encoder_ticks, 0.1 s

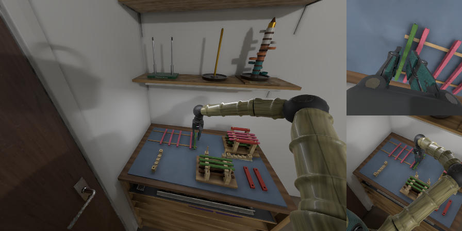R joints 110 40 53 90 -73 -67 58, 824 -270 81, 0 0 -100, 29 96 -1, 22. Torso joints 671. Base. Camera 140 -11 694, 86 -9 -51, -11 -99 0
3302,2507,2647,3074,1212,1283,2712,22,671,0,0,2048

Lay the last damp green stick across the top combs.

3301,2506,2642,3077,1209,1292,2730,22,671,0,0,2048
